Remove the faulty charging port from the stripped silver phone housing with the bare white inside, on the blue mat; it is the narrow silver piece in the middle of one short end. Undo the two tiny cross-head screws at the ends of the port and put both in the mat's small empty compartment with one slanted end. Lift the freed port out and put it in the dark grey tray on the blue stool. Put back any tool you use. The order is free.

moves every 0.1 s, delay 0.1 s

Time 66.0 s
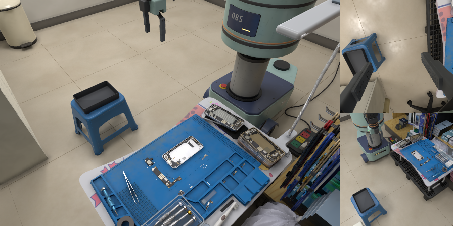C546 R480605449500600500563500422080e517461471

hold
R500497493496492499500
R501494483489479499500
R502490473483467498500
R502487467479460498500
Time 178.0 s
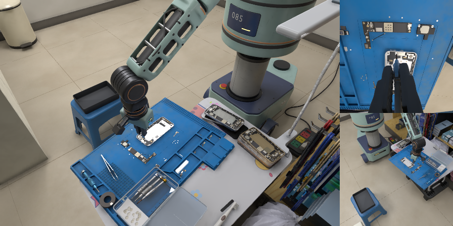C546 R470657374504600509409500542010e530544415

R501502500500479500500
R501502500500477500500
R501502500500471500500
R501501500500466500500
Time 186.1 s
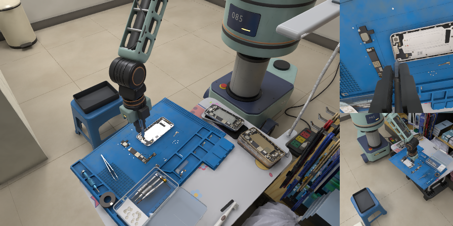C546 R469656376505600492582500557010e505533440

R501499503500580500500
R501499503500580500500
R500499502500580500500
R499499501500580501500
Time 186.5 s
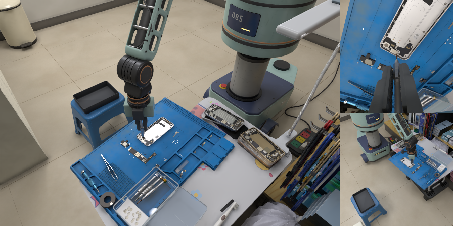C546 R470656377497600491594500467010e510526433

R500499501500580501500
R500499500500579501500
R499498500500579501500
R499499500500579501500
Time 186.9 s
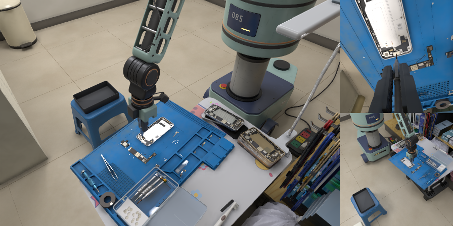C546 R470656378491600497539500408010e519525423

R498499500500580501500
R499499500499580501500
R498499500499580501500
R498499500499579500500
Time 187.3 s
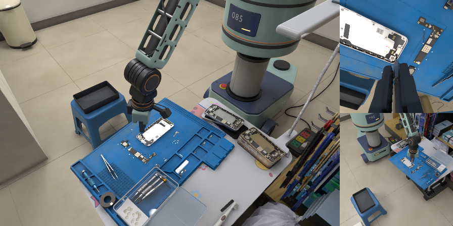C546 R469656378491599504458500409010e527529416

R497499500500579500500
R497500500500579500500
R498500501500580500500
R497500501500580500500
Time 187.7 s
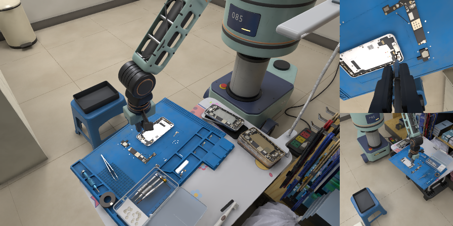C546 R468656378497599510405500470010e530536414

R497500503500580500500
R497499503500576500500
R498499502500556500500
R499499501500534500500
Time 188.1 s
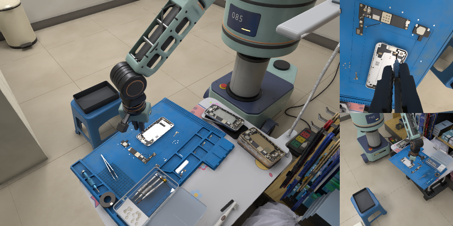C546 R467656379505599509411500546010e529541416

hold
hold
hold
hold
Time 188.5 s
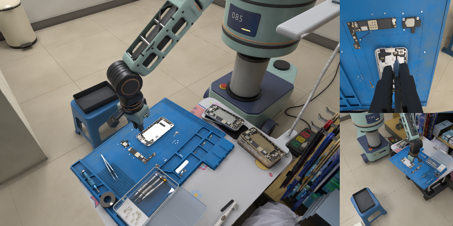C546 R467656379506600508418500558010e528542416

R500501500500493500500
R500502500500486500500
R500503500500481500500
R501503500500480500500
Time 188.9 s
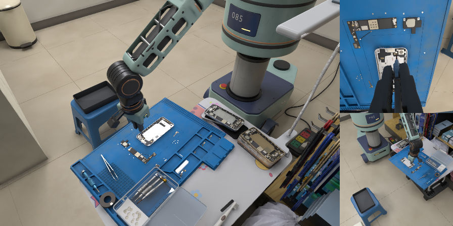C546 R467657379505599509413500549010e528542416

R501502500500480500500
R501502500500480500500
R501502500500479500500
R501502500500477500500
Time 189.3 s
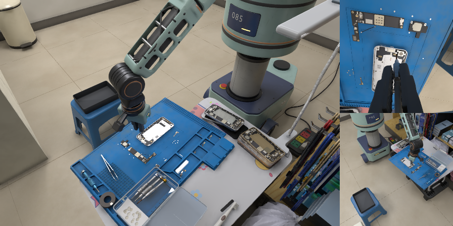C546 R467658379503599510405500532010e529542416

R501502500500471500500
R501501500499466500500
R501501500499472500500
R501501500499482500500
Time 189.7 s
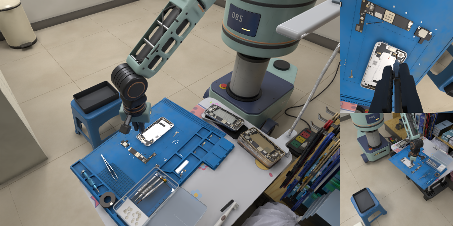C546 R468658379500600510400500499010e529540415

hold
R500501500500497500500
hold
hold
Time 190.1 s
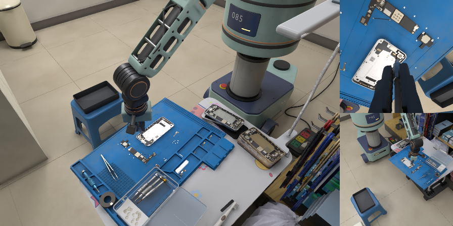C546 R468658379499600510400500491010e529539415

R501501500500488500500
R501501500500475500500
R501501501500464500500
R501501501500459500500
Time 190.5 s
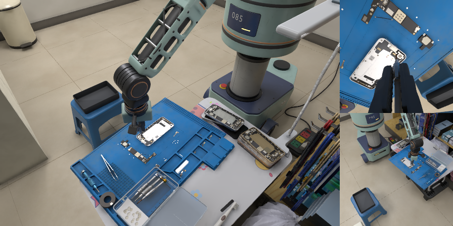C546 R468658379498599510402500478010e529538415

R501502501500458500500
R501502501500458500500
R501502501500458500500
R501502501500457500500
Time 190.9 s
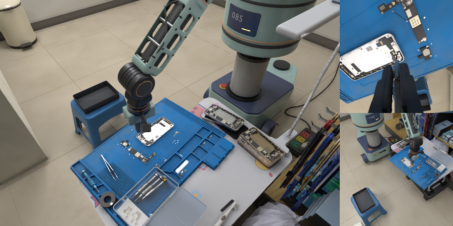C546 R468658379494599508421500439010e529534415

R501502502500457500500
R501502502500457500500
R501502502500457500500
R501502502500457499500
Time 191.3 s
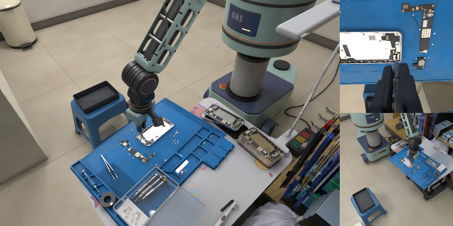C546 R468658379491599504455500411010e527530416

R501502502500458499500
R501502502500460499500
R501502501500470500500
hold
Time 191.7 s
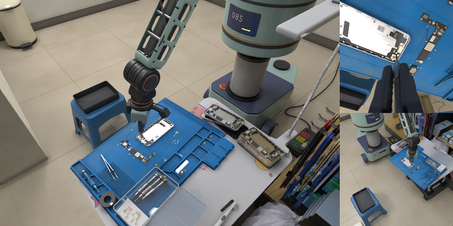C546 R469658379490599500501500400010e523527420

hold
hold
hold
hold
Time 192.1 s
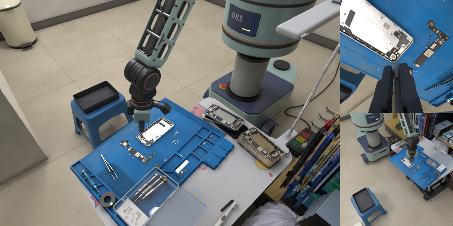C546 R469658379490599499508500400010e522527420

R500502501500487499500
R500501502500473499500
R500501502500461499500
R500501502500456499500
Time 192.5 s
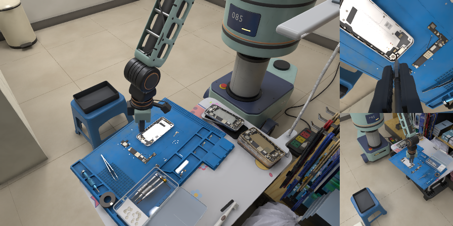C546 R468658379490599498523500403010e520526422

R500501502500454500500
R500502502500454500500
R500502502500454500500
R500502502500454500500
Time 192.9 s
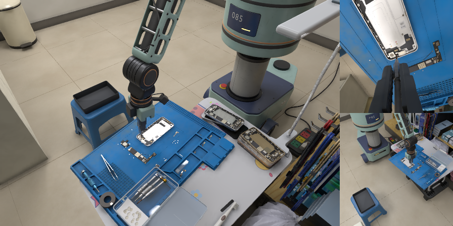C546 R468658380492599494565500424010e514525428

R500502502500453499500
R499502502500453499500
R499502501500453499500
R499502501500454500500
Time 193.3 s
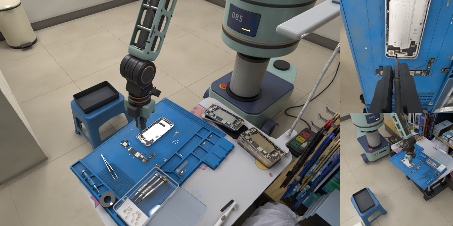C546 R468658380496599491593500463010e509527434

R499503501500454500500
R499503501500453500500
R499503501500453500500
R499503501500455500500
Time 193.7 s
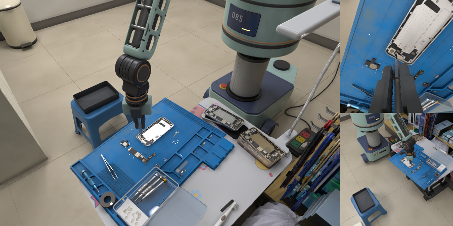C546 R468658380502600490598500518010e505530439

R500503501500467500500
hold
hold
hold
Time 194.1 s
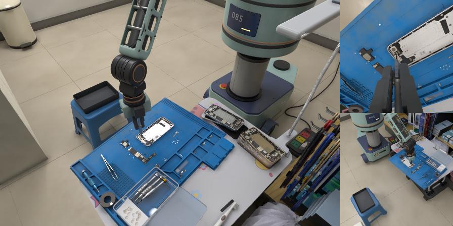C546 R467658380504599491590501544010e504532442

hold
hold
R500502501501487500500
R500501501501474500500
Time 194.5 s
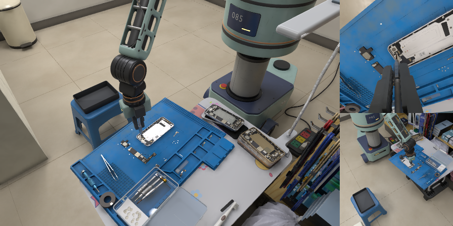C546 R467658380504599491588501547010e504533442

R500501501501463500500
R500502501500458500500
R499502501500456500500
R499502500500455499500
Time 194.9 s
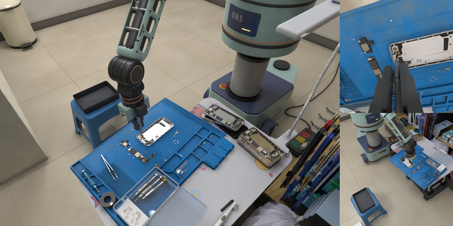C546 R467658380507600494558501581010e503536443

R499502500501455499500
R500502500501455500500
R500502500500455500500
R500503500500455500500e504515499
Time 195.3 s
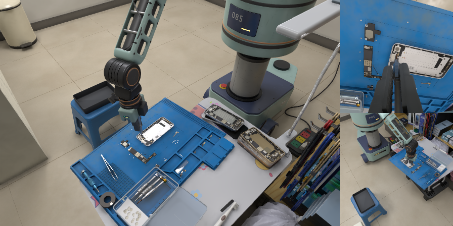C546 R467658380509600498520500598010e504541443

R500503500500455500500
R500503500500455500500
R501503500500455500500
R501503500500455500500
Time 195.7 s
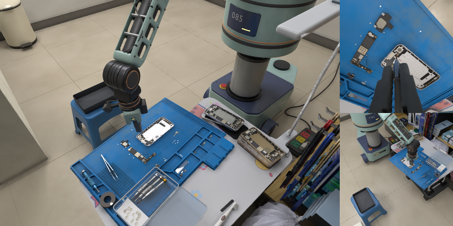C546 R467658379509600503468500595010e505544442

R501503500500455500500
R501503500500457500500
R501503500500468500500
hold
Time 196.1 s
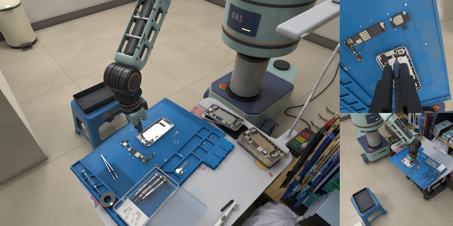C546 R467658379507600506433500574010e506546441

hold
hold
hold
hold
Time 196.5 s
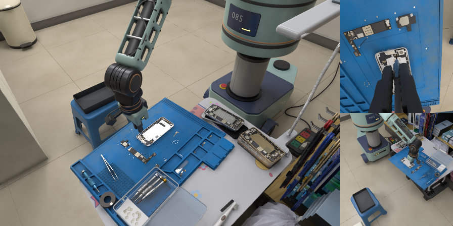C546 R467658379507600507429500571010e507546441

R500499501
R500496501
hold
R500496501500504500500
R499497501500523500500
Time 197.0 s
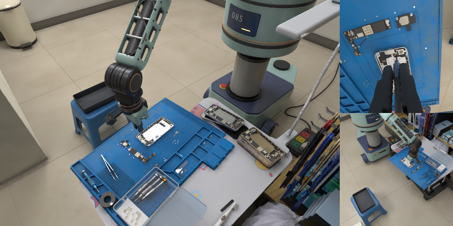C546 R467657379507600506430500571010e506545441

R499498501500545500500
R499499502500563500500e494493507
R500499502500572500500
R500500503500576500500
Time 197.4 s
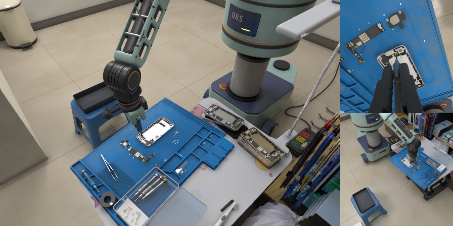C546 R467657379509600502475500597010e505543442

R500499503500577500500
R500499503500578499500
R501499502500578499500
R502499502500578500500e498478498
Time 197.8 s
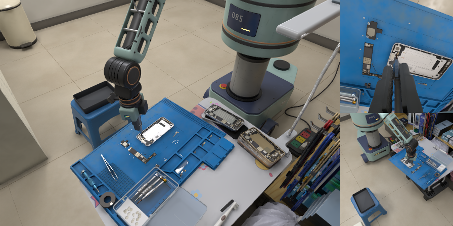C546 R467657380508600495553500585010e503537444

R502500502500578500500
R502499501500578500500
R502499501500578500500
R502499500500579500500
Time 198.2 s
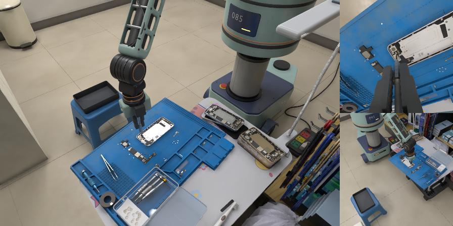C546 R468657380502600491598500520010e504530441

R502499500500579500500
R502499500500579500500
R501499499500578500500
R501499498500578501500
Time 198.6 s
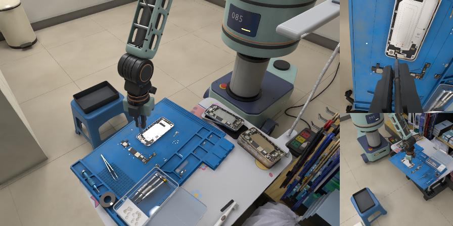C546 R468657380495600492581500441010e511525432

R500499498500578501500
R500498497500578501500
R500498498500578501500
R500499497500578501500
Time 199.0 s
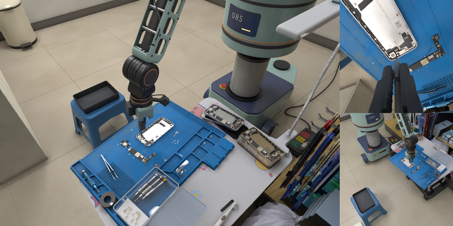C546 R468657380491600498523500403010e520525422

R500499497500578501500
R500500498500578501500
R499499498499578501500
R499499498499578500500
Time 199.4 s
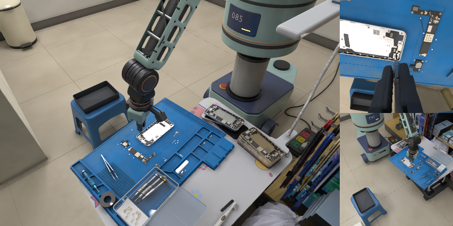C546 R468657379492599507436500423010e527531416

R498499498499578500500
R498500499500578500500
R498500499500578500500
R499500500500578500500
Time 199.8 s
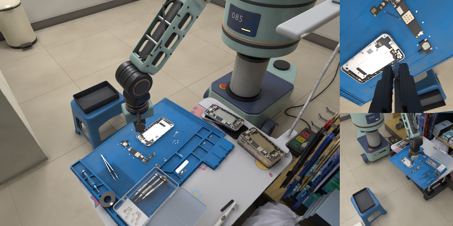C546 R468657379499600510400500494010e529538415

R499499501500574500500
R499499501500555500500
R499499501500533500500
hold
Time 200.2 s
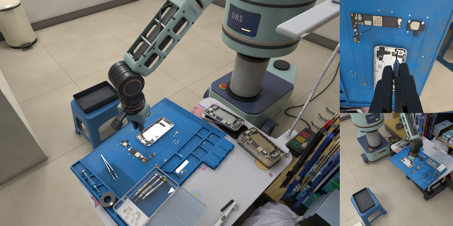C546 R467657379505600508416500555010e528542417

R500500500
hold
hold
hold
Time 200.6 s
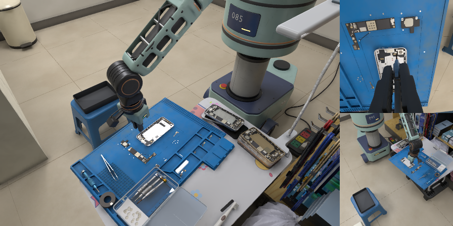C546 R467657379506600508419500559010e528542417

R500500500500494500500
R501501499500489500500
R501502499500484500500
R501503499500482500500
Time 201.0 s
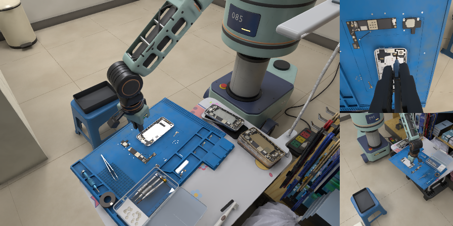C546 R467657379505600509413500550010e528542417

R501503500500481500500
R500502500500482500500
R500501500500484500500
R500502500500486500500
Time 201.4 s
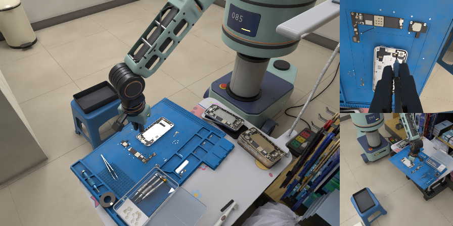C546 R467658379503599509406500535010e528542416

R500502501500490500500
hold
hold
hold
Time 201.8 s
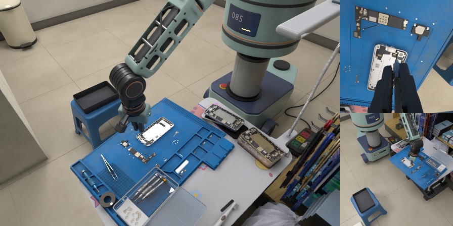C546 R467658378503599510404500526010e528542416

hold
R501502501500486500500
R501502501500473500500
R501502501500461500500
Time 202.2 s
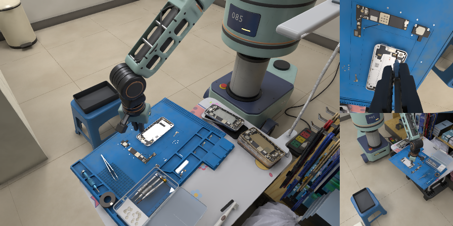C546 R468658379502600510401500516010e528541416

R502502501500456500500
R502502501500454500500
R502502501500454500500
R502502501500454500500
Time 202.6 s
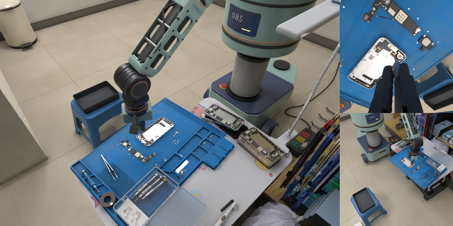C546 R468658379497600509404500471010e529537415

R502502501500453500500
R501502502500453500500
R501502502500453500500
R501502502500453500500
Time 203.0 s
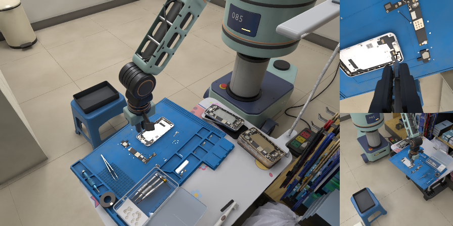C546 R468658379492600506434500425010e528533415

R501502502500453500500
R501502502500453500500
R501502502500453500500
R501502502500454500500
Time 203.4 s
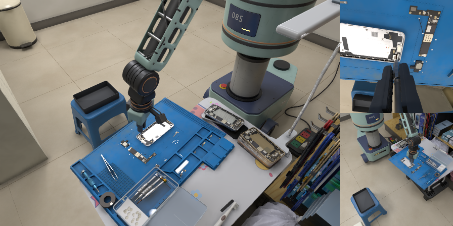C546 R469658379490599503471500404010e525529418

R501502502500456500500
R501502502500467500500
hold
hold
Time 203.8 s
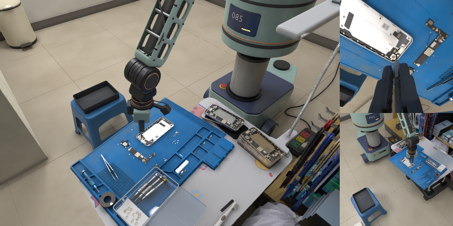C546 R469658379490599499509500400010e522526421

hold
hold
hold
R500502501501486499500
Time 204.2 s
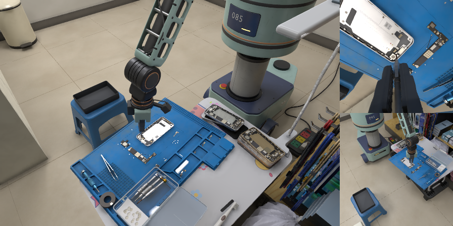C546 R469658379490599498512500401010e521526421

R500502502501473499500
R500502502501461499500
R500502502500456500500
R500502502500454500500
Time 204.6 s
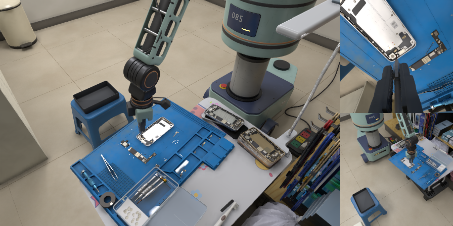C546 R469658380491599496543500410010e518525424

R500502502500454500500
R499502502500454500500
R499502502500453499500
R499502502500453499500
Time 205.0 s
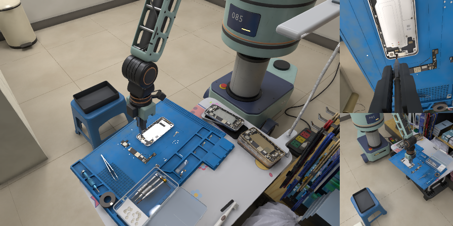C546 R468658380494599492580500440010e512525430

R499502502500453500500
R499502502500453500500
R499502501500453500500
R499502501501453500500
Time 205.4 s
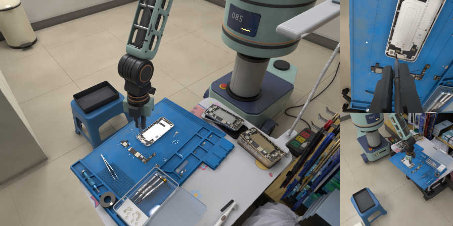C546 R468658380499599490600500491010e507527437

R499502501501454500500
R499502501500454500500
R499502501500456500500
R499502501500467500500
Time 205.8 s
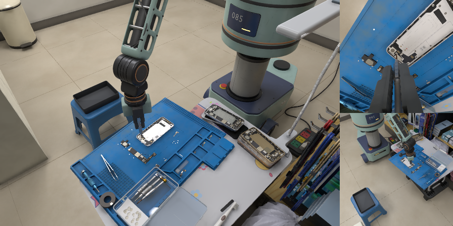C546 R467658380503600491595500532010e504531441

R500502501500480500500
hold
hold
hold
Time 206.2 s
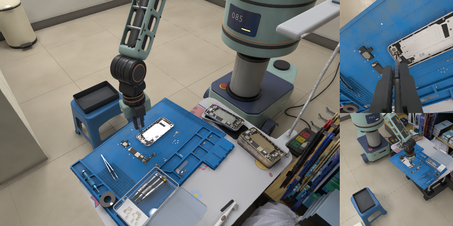C546 R467658380504599491588501548010e503533443

hold
R500502501501487500500
R500502501501474500500
R499502500501463500500
